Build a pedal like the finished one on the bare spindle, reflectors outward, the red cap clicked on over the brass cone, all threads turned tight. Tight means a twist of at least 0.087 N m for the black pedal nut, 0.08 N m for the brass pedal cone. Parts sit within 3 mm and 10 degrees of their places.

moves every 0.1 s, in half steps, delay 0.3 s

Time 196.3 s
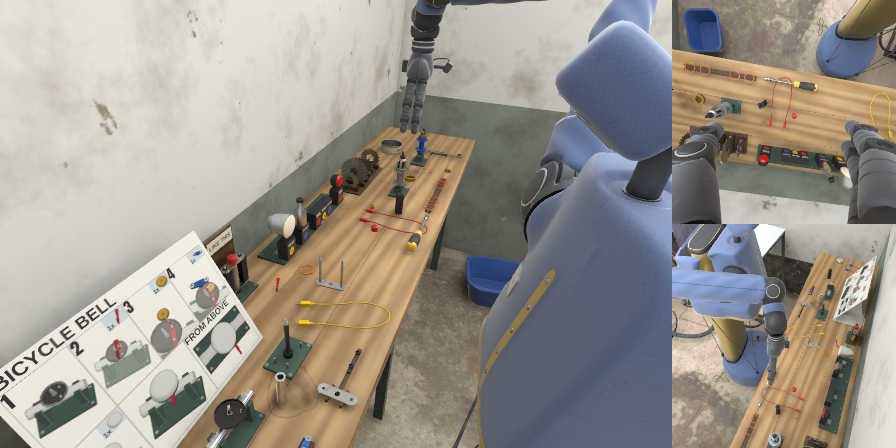C533 R557592537501600499470500405152t500408677i515590678m485590678e664497509

R502496496
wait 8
Rt500501500i500499500m500499500
R502498498500496500500t500509500i500491500m500491500e500496494
R502498498500492500500t500512500i500488500m500488500e497488486
R500496496t500511500i500489500m500489500e500492492
Rt500509499i500490499m500490499
Rt500507500i500489500m500489500
Rt500506500i500489500m500489500
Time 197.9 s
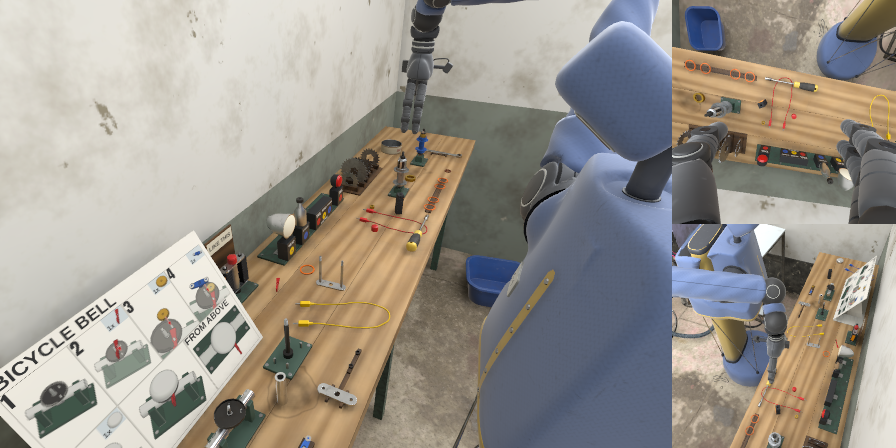C533 R557592537501600499472499404149t500413677i515585679m485585679e664496507

Rt500506500i500489500m500489500
Rt500507500i500489500m500489500
R502494494t500507500i500489500m500489500
R504494494t500508500i500489500m500489500
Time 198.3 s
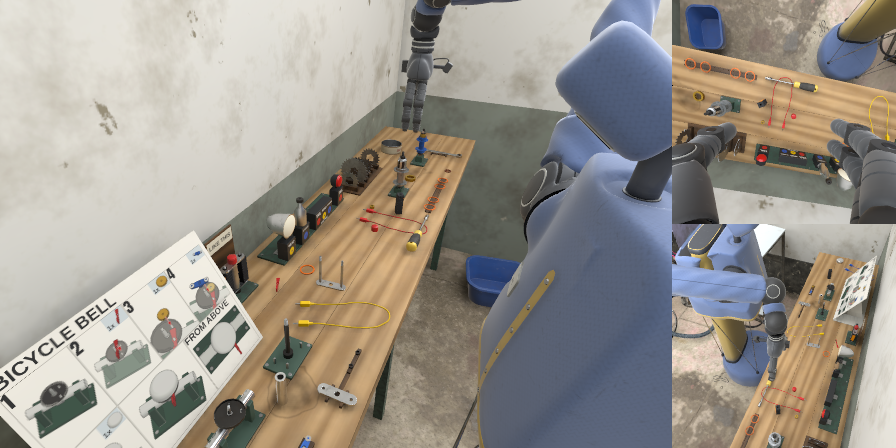C533 R557592537501600499473499404121t500426677i515569678m485569678e664495507

Rt500508500i500489500m500489500
R502496496t500509499i500488497m500488497
Rt500509499i500488492m500488492
Rt500509500i500488487m500488487
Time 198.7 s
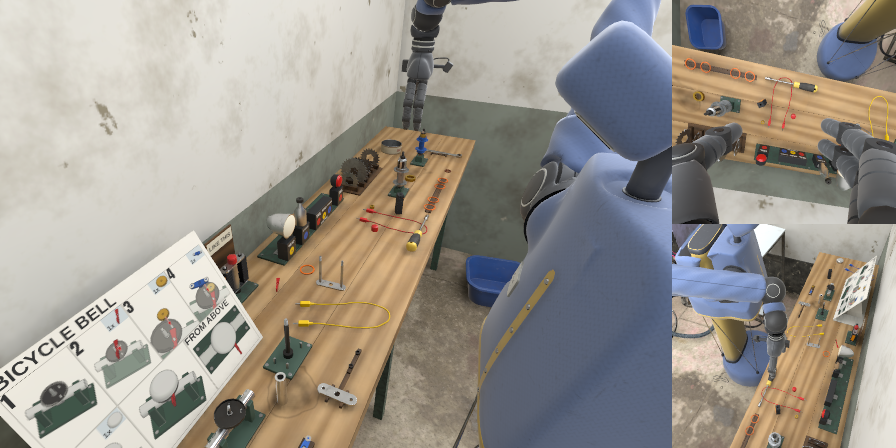C533 R557591537501600499473499404100t500434677i515556678m485556678e664495506

Rt500509501i500488485m500488485
R502490496t500512494i500489489m500489489e502498504
R502480496t500512490i500490494m500490494e502486504
R502468496t500512485i500492498m500492498e500474506
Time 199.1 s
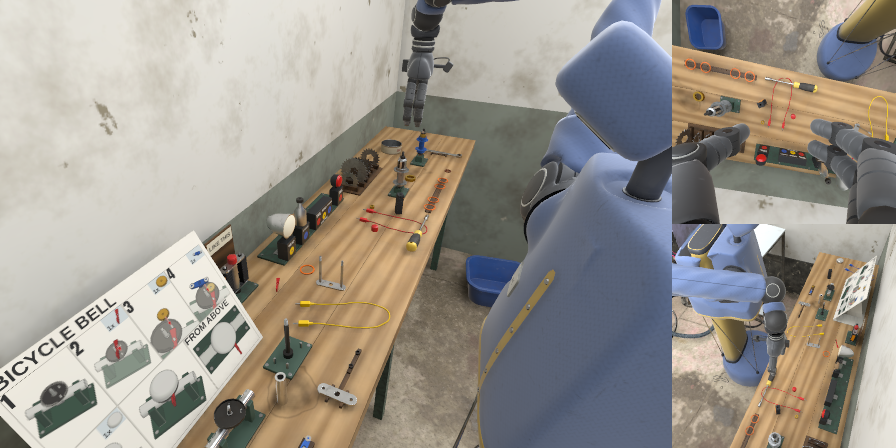C533 R557591537501600499473499404074t500445676i515541671m485541671e664495506

R502458496t500512486e500466506
R502450498t500510491e500460502
R502444498t500508496e500458498
R500450496t500506499i500499500m500499500e500460500
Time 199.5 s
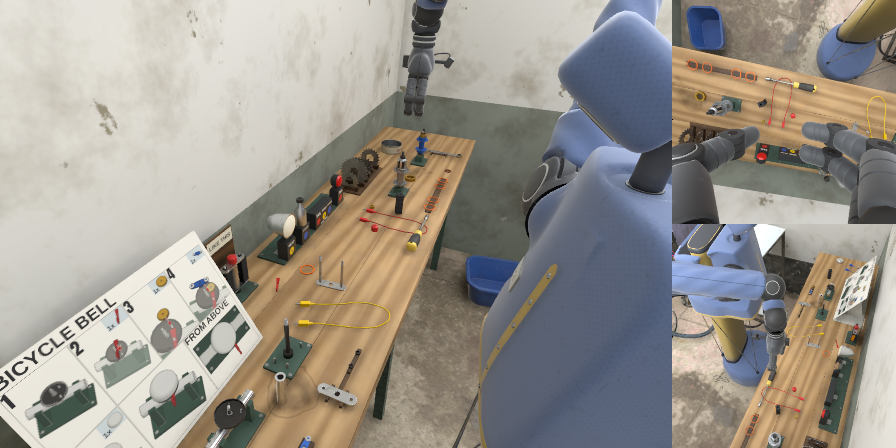C533 R557587537501600499473499404046t500459667i515528660m485528660e664491506

R500460496t500505500e500466506
R502462498e500466506
R502458498e502464504
R502456496e502464504
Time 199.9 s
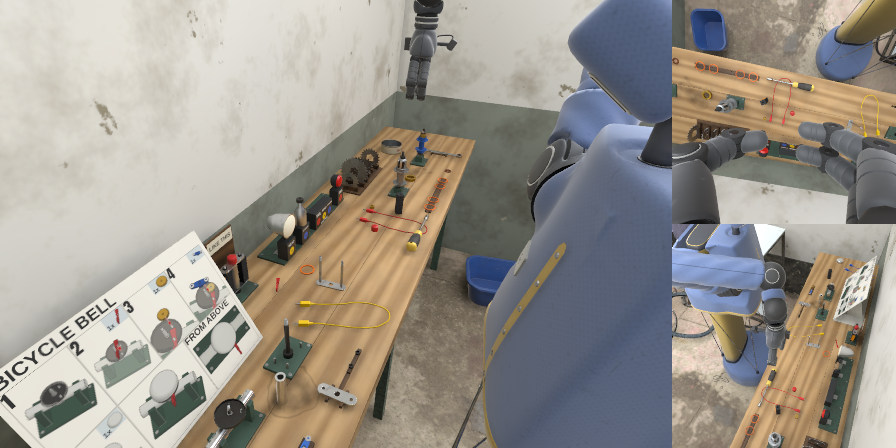C533 R557576537500600499473500404033t500470658i515526660m485526660e664481505

R502456496e502464504
R502460496e502466506
R502460496e500466506
R502458496e500466506
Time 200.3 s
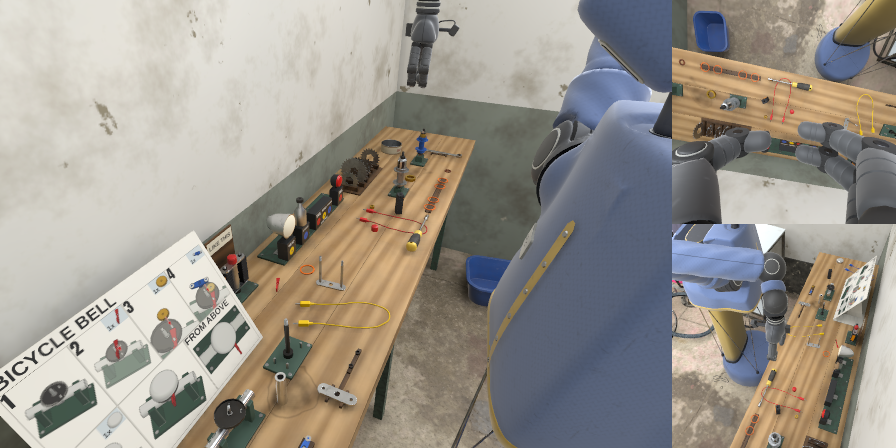C533 R557568537500600499473499404029t500474658i515525660m485525660e664472505

R502458496e500464504
R502458496e500464504
R502458496e500466506
R502462496e502468508
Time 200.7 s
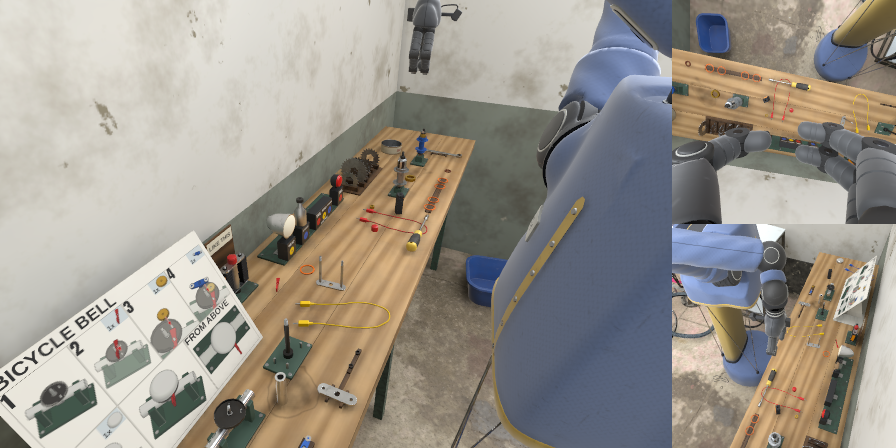C533 R557559537501600499473499404029t500474658i515525660m485525660e664464505

R502470498e503470510
R502480498e501482510
Re500496506
hold
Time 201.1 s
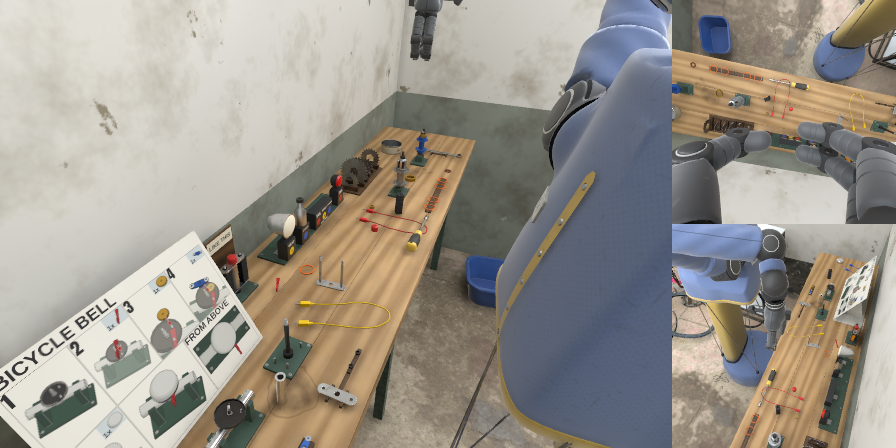C533 R557550537501600499473499404029t500474658i515525660m485525660e664455505

hold
hold
hold
B497500502
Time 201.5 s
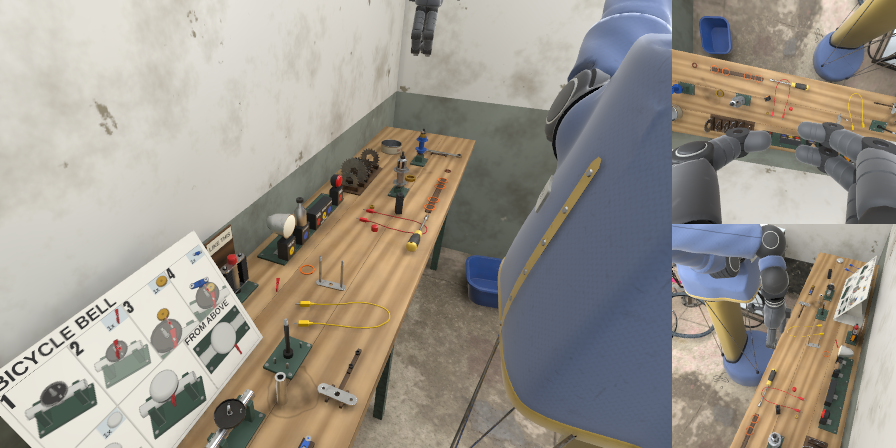C533 R557549537501600499473499404029t500474658i515525660m485525660e664452506

B488502508
B473505517
B459507525
B451508530
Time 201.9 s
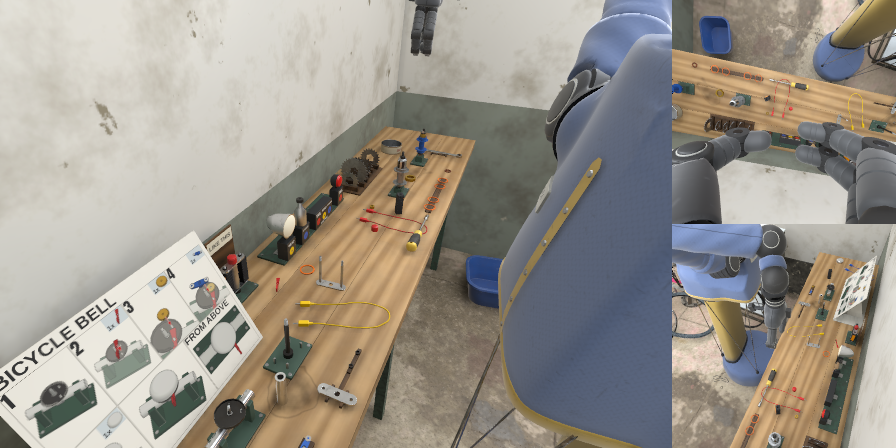C533 R557548537501600499473499404029t500474658i515525660m485525660e664452506

R507494492 B449509531
B452508530
B462506524
B474505516
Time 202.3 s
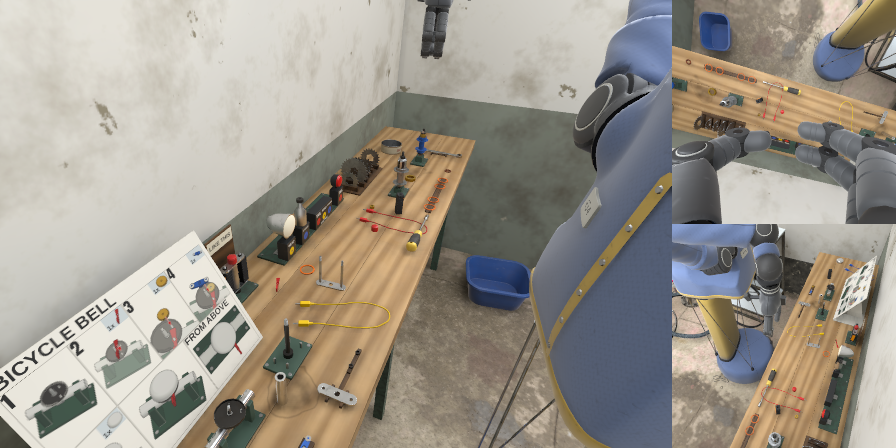C533 R561548522500600500481500402029t500474658i515525660m485525660e670452501

hold
hold
hold
hold
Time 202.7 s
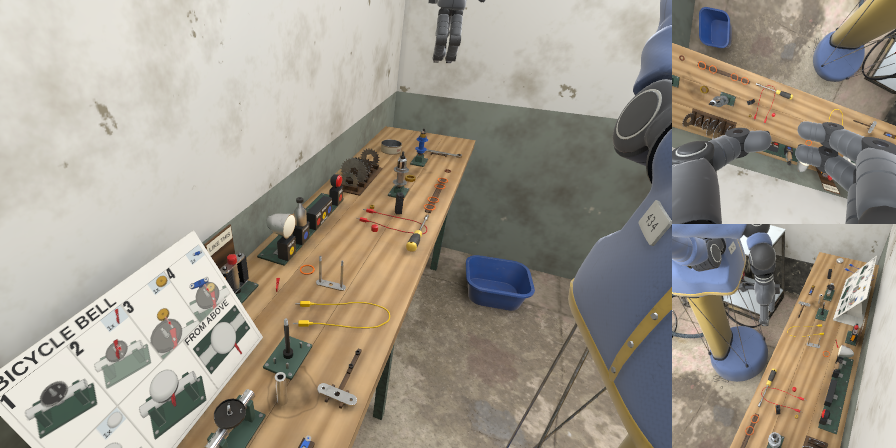C533 R565548512500600500487500401029t500474658i515525660m485525660e673452498

hold
hold
hold
hold
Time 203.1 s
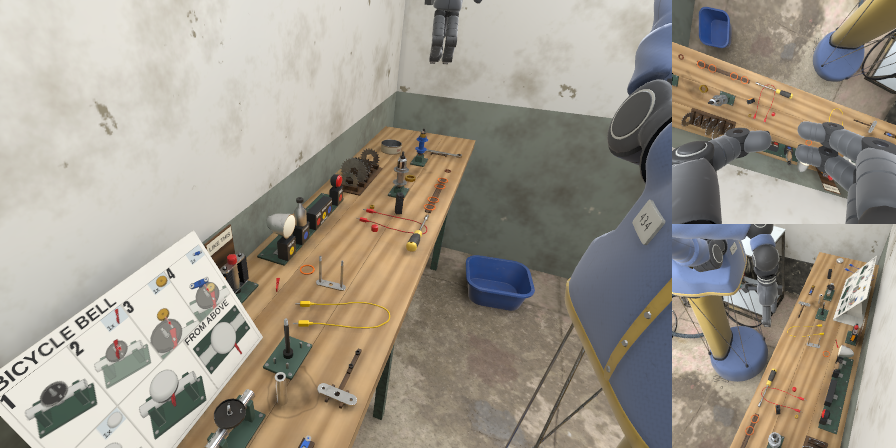C533 R563549513501600499487499401029t500474658i515525660m485525660e673452498

hold
hold
hold
hold
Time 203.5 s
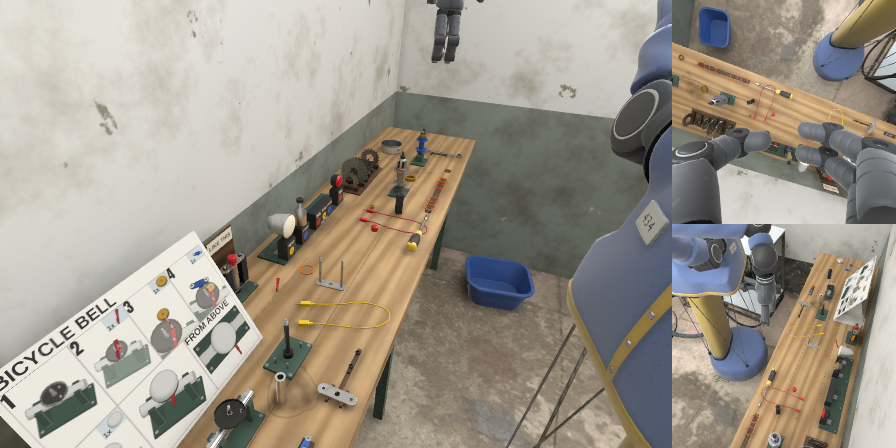C533 R564548512501600499487499401029t500474658i515525660m485525660e674452498

R506498498
R506500500
R504502500498498502500
R506502502
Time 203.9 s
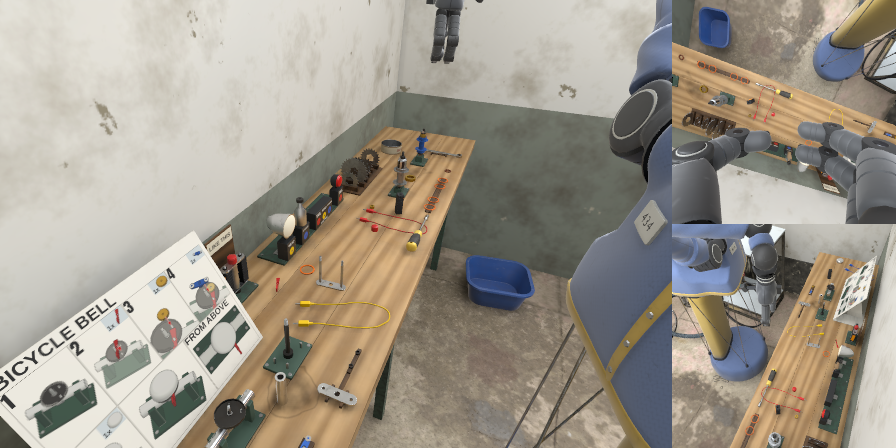C533 R563548512501600499487499401029t500474658i515525660m485525660e674452498

R508504503498498502500
R508506503498498502500
R508508503498498502500
R510508505496498502500
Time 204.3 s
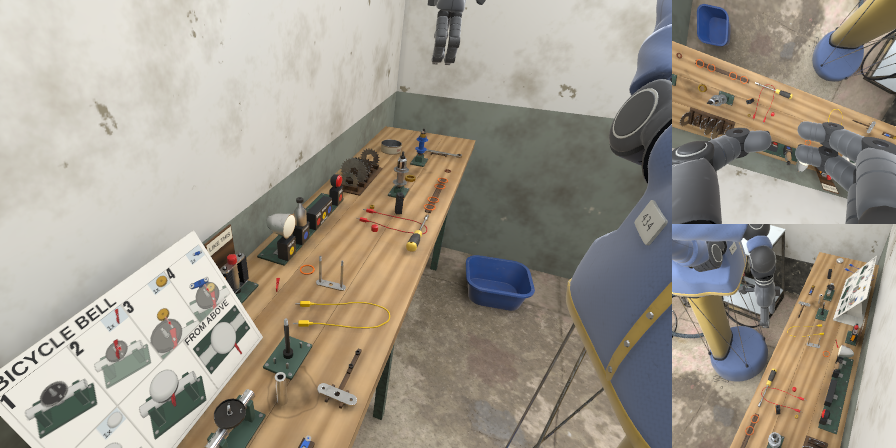C533 R564549513500600498488498401029t500474658i515525660m485525660e675454499

R510510507496498502500e515530523
R510512507496496504500
R512516507496496504500
R512516507496496504500
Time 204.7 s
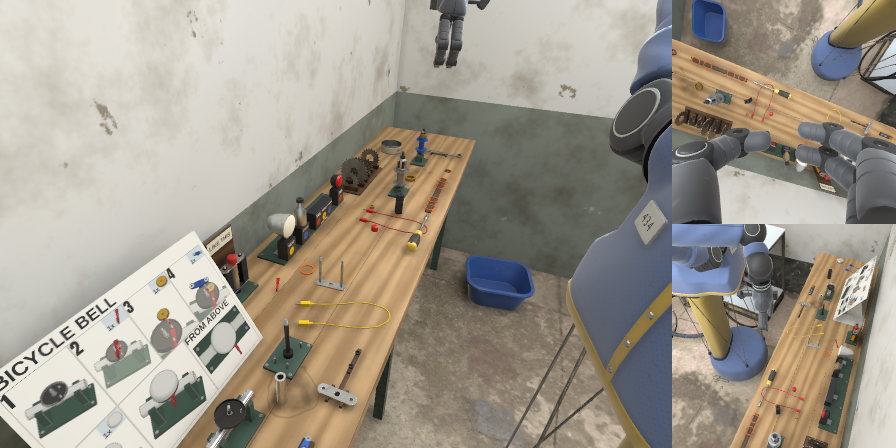C533 R566552515498600496490496401029t500474658i515525660m485525660e678457501

R510518505494494504500e518534525
R510522505494494504500e518540529
R510524507494494504500e518542527
R510526507494494504500e518544527
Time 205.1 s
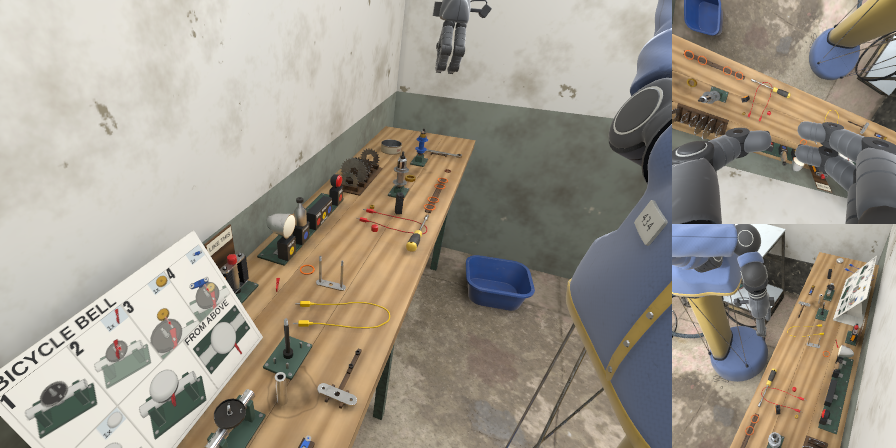C533 R568556517495600493493492401029t500474658i515525660m485525660e682463505

R508526505494492504500e518546527
R508528503494492506500e518548527
R506530502494492506500e518550527
R504532500494490506500e514552529
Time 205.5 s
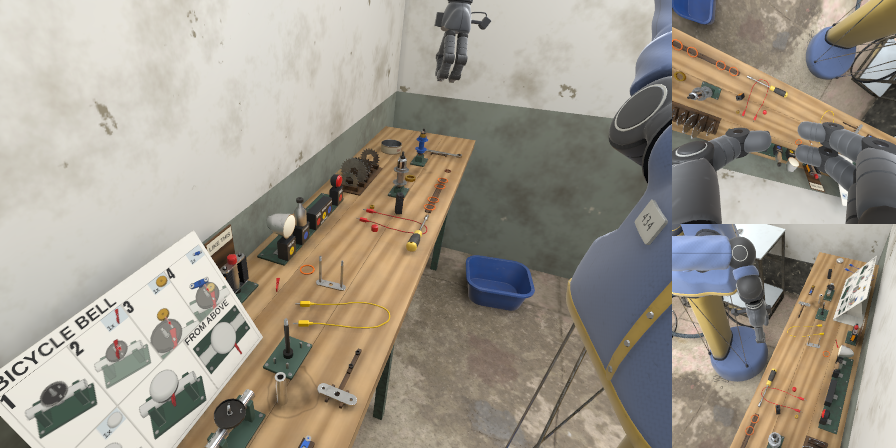C533 R570562519492599486499486401029t500474658i515525660m485525660e686472511

R502536500492490506500e512554529
R500538498492490506500e510558529
R498538496494488506500e508558530
R496538492494486506500e504560530
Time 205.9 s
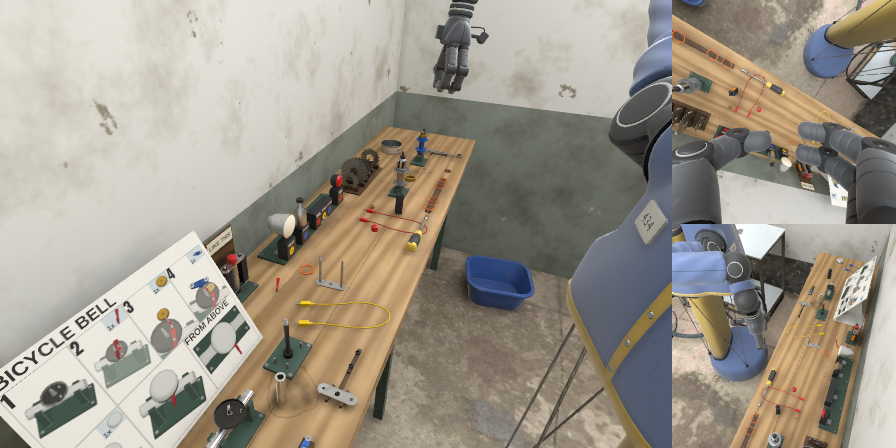C533 R570570520488597481507481402029t500474658i515525660m485525660e690483516

R491540491493486508500e504560528
R489540489493486508500e500562528
R487540487495486508500e494562528
R483542483495484508500e490562529
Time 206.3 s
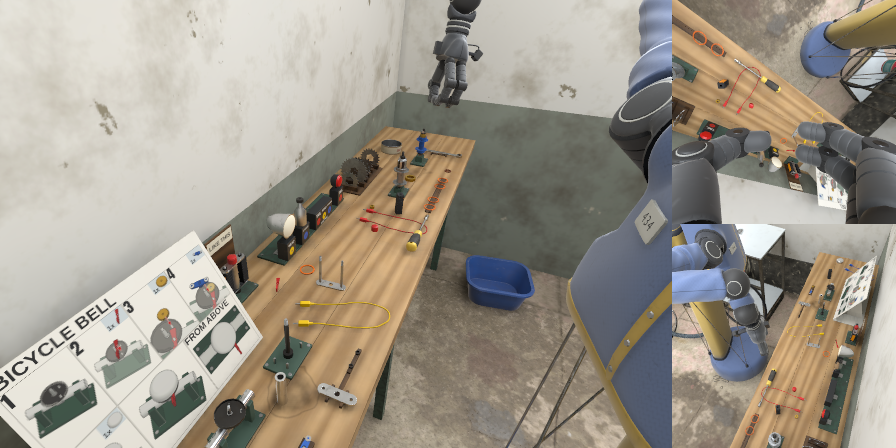C533 R569580519485595474518476404029t500474658i515525660m485525660e692496523

R481542479495482508500e486560527
R479542477495482508500e484562527
R474540474495480508500e480562527
R472540472495478510500e476562526
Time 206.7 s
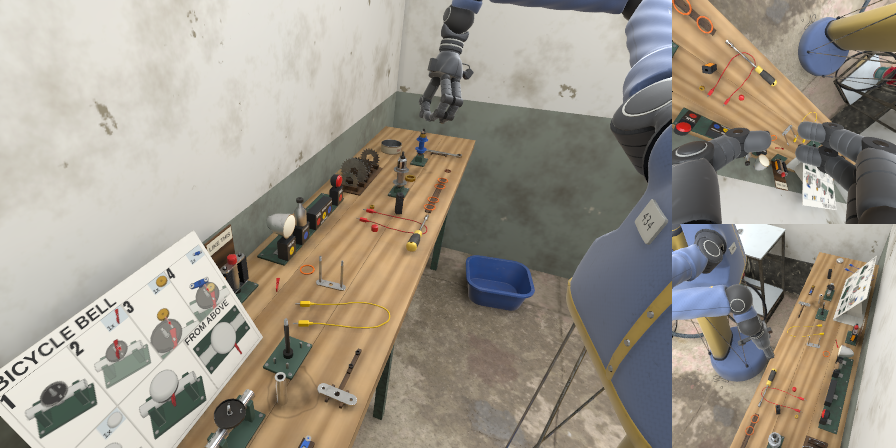C533 R566588517482593467529473408029t500474658i515525660m485525660e691510529

R470542470497478510500e473558524
R466542466497476510500e469554524
R466540462497474512500e463552520
R463540460499474512500e463552520
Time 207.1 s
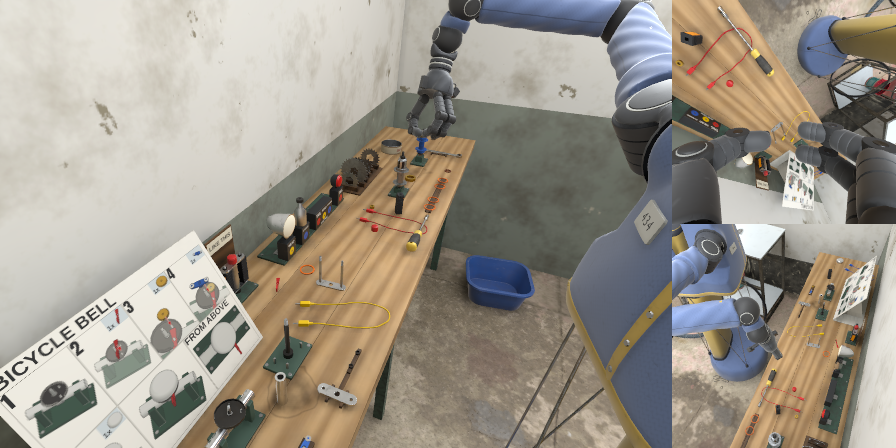C533 R559599511482590459547472416029t500474658i515525660m485525660e686524535

R461538458499474512500e455550519
R459536456499472512500e453546519
R459536456501470514500e449544515
R459534452501468514500e447538515
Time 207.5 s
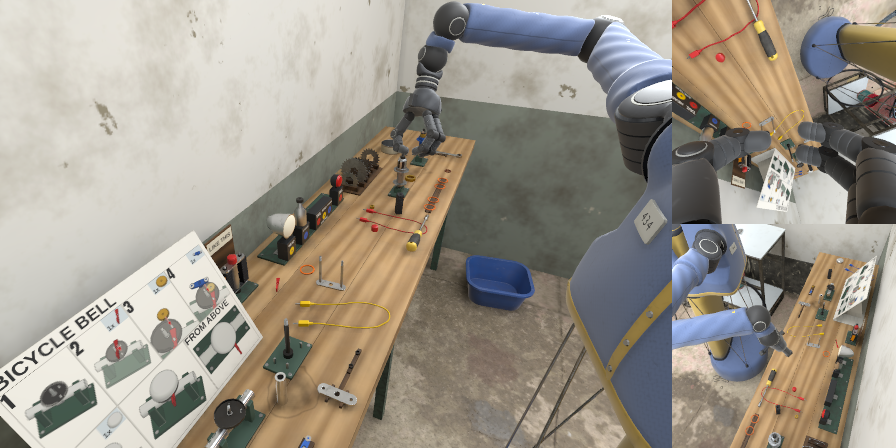C533 R550609503483587454565475428029t500474658i515525660m485525660e677536541

R459530450501468514500e443532514
R459528448503468514500e441528512
R459524448503470514500e438524510
R459524448503468514500
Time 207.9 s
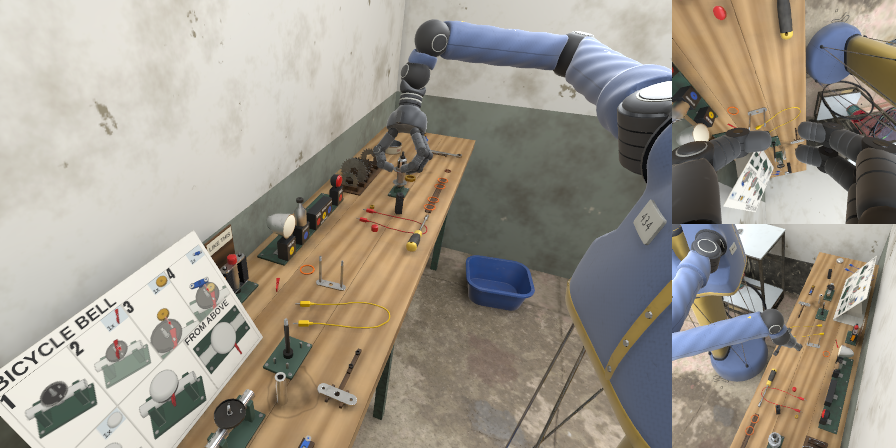C533 R541618493486585450583482446029t500474658i515525660m485525660e665546545

R461520450505468514500
R463520448505468514500
R463516448505468514500
R465512450507468514500
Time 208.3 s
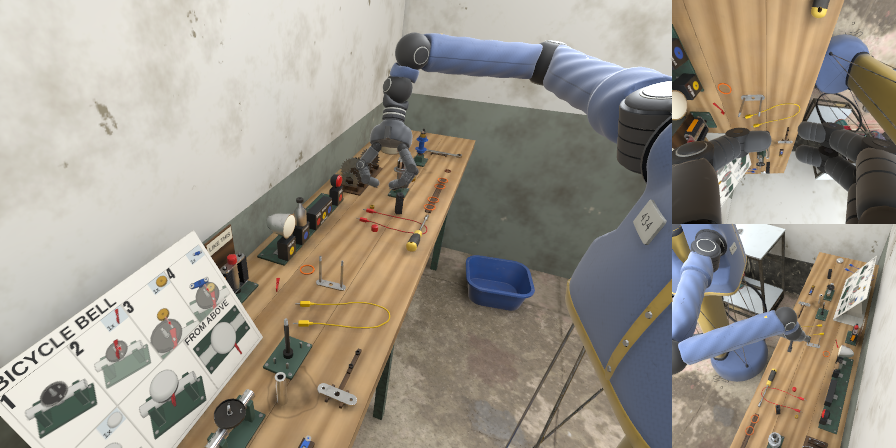C533 R531624482490585449595492469029t500474658i515525660m485525660e650553547

R465512452507468514500e438492500
R467510454507468512500e438468498
R465510450509464513500e428468494
R460510444511458515500e415466489
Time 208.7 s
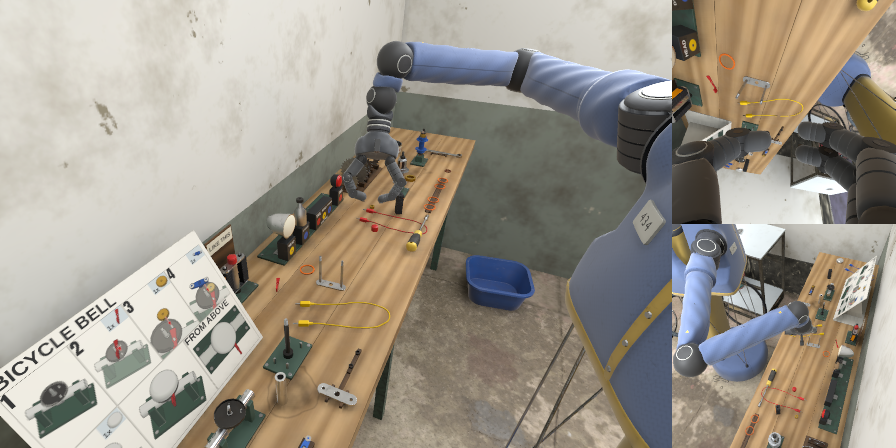C533 R523628472494586450600503493029t500474658i515525660m485525660e634558548

R459508446513456517500e415468489
R463506452513460515500e423470489
R474502464511468511500e441472488
R480502471511472509500e449476491
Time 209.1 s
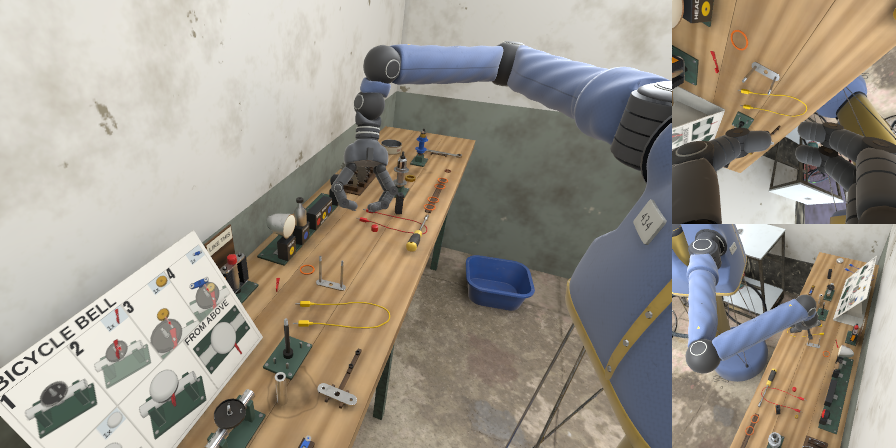C533 R517630463498589454598511515029t500474658i515525660m485525660e621554547

R482500473511472509500e449474487
R482498475511472509500e453472487
R481498479511474509500e455468483
R483496481510474507500e457468485
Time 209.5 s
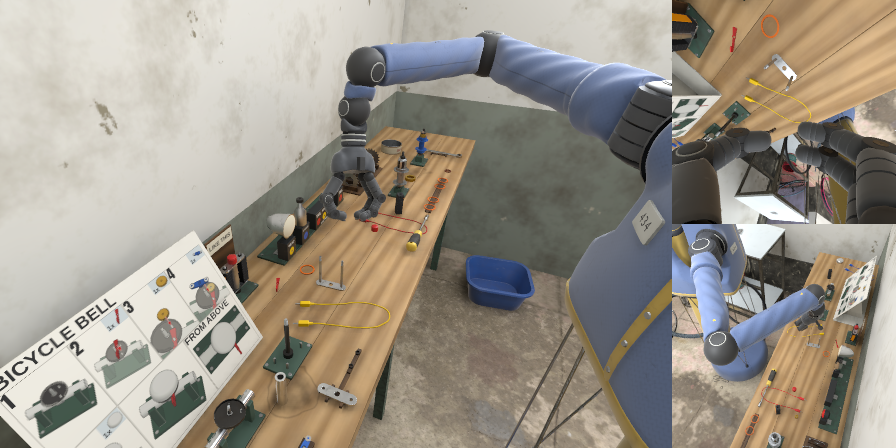C533 R510632456501592461590516541029t500474658i515525660m485525660e605547544

R483494485512476507500e461466484
R485496487512476507500e461468482
R487494489510476507500e469466484
R488492493510478505500e471462484
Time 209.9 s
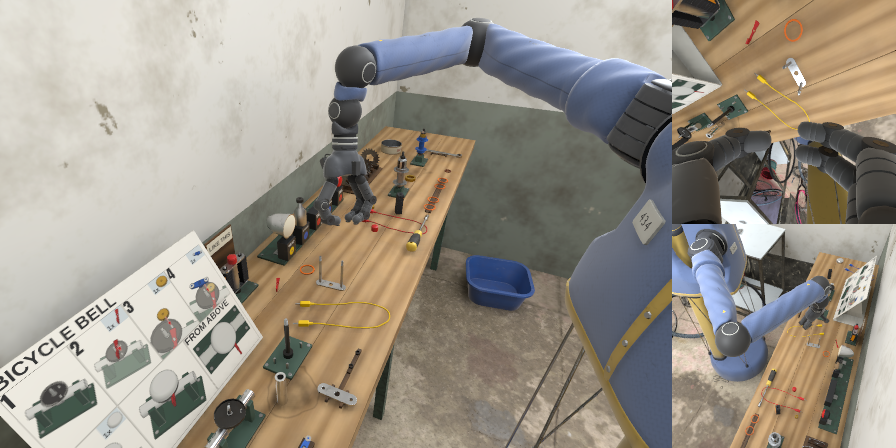C533 R506632453503595469578518560029t500474658i515525660m485525660e594539540

R488494495512480505500e471468484
R488492495512482505500e473470484
R490490497510482505500e477470483
R492492499510482503500e481472487
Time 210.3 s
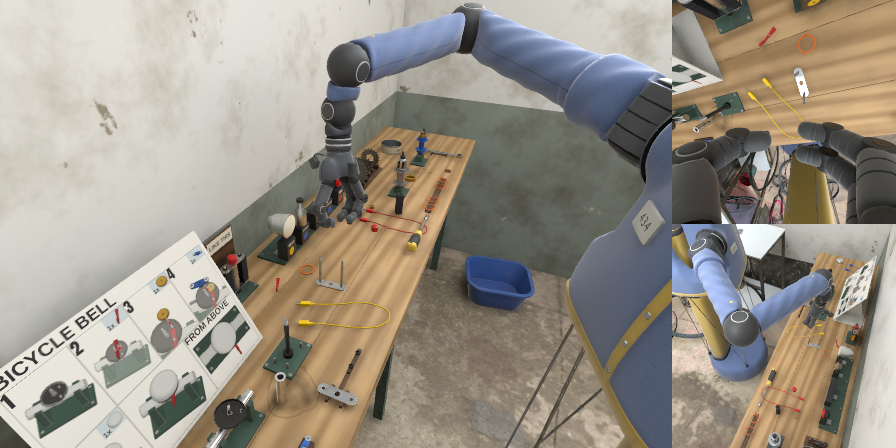C533 R503631452503597476566516573029t500474658i515525660m485525660e586531536

R492492500510484503500e481472485
R492490502510484503500e483472485
R492490502510486503500e485470485
R494492502508488503500e489474487
